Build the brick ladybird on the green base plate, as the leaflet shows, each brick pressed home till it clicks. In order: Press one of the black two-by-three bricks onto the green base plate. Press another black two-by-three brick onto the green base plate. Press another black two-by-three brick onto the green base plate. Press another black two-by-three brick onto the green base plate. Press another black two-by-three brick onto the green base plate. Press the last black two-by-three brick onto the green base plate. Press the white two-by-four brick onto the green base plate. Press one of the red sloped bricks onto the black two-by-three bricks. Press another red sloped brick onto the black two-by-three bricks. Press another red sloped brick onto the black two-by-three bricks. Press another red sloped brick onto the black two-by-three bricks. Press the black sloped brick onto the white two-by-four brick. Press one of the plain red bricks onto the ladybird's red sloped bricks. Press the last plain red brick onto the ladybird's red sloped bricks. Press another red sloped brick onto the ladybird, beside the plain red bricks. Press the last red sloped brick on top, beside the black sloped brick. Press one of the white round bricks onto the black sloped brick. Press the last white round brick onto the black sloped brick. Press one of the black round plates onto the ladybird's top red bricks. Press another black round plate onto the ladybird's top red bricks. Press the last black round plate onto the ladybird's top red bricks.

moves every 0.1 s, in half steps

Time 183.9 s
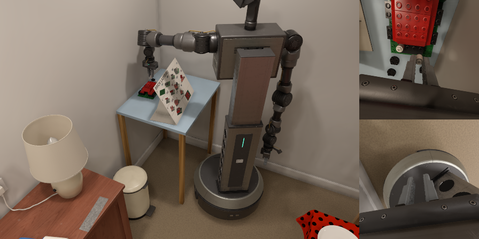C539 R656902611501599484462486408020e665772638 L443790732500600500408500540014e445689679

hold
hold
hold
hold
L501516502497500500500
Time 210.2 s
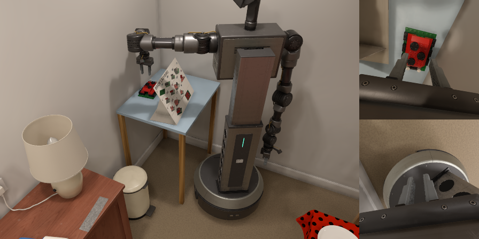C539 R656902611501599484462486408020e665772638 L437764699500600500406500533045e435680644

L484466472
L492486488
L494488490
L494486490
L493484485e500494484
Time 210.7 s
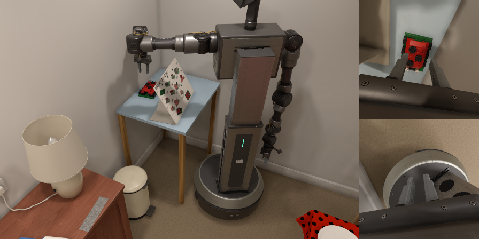C539 R656902611501599484462485408020e665772638 L435759696500600500406500533045e435679638

Re500500500 L494486487e500482487
L496492493
hold
L500492503
hold
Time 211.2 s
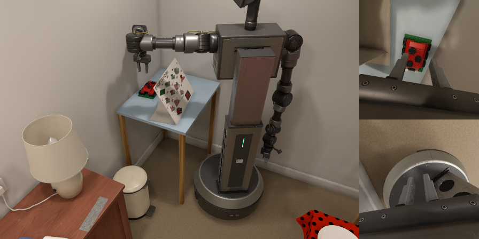C539 R656902611501599484462485408020e666772638 L435758694500600499406500533045e435677637

hold
hold
hold
hold
hold
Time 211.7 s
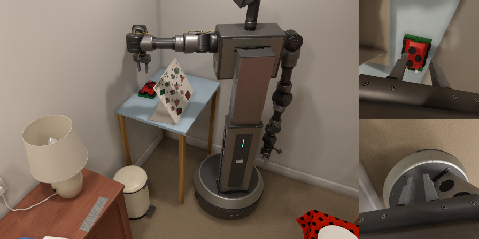C539 R656902611501599484462485408020e665772638 L434758694500600499406500533045e435677637

hold
hold
hold
hold
hold
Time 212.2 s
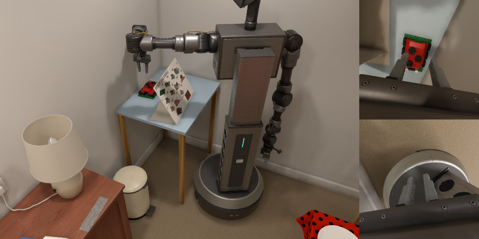C539 R656902611501599484462485408020e665772638 L434758694500600499406500533045e435677637

hold
hold
hold
hold
hold
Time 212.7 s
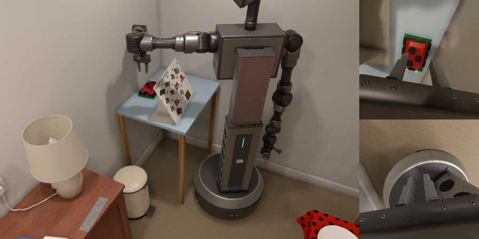C539 R656902611501599484462485408020e665772638 L434758694500600499406500533045e435677637

done
